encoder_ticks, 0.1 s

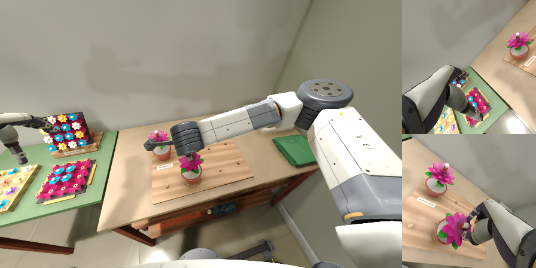R joints 96 13 -99 118 -124 91 -79, 452 36 210, 0 -7 -100, 100 7 -1, 15, tips 15 26 124, 15 68 126, 7 45 71, -10 41 64, -22 40 56. L joints 55 112 -46 120 97 -58 15, 403 477 334, 0 0 -100, -100 0 0, 96, tips 15 12 123, 21 -106 124, 4 -106 125, -13 -107 122, -28 -104 102. Torso joints 726. Base. Head -1 45. Camera 131 -1 640, 71 -1 -71, -2 -100 0
3143,2199,917,3385,643,3083,1151,15,15,26,124,15,68,126,7,45,71,-10,41,64,-22,40,56,2677,3323,1527,3410,3154,1391,2223,96,15,12,123,21,-106,124,4,-106,125,-13,-107,122,-28,-104,102,726,0,0,2048,2037,2561

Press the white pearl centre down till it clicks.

3143,2199,917,3385,643,3083,1151,15,15,26,124,15,67,126,6,45,74,-10,41,66,-22,40,59,2677,3323,1527,3409,3154,1392,2223,96,15,12,123,21,-106,124,4,-106,125,-13,-107,122,-28,-104,102,726,0,0,2048,2038,2560
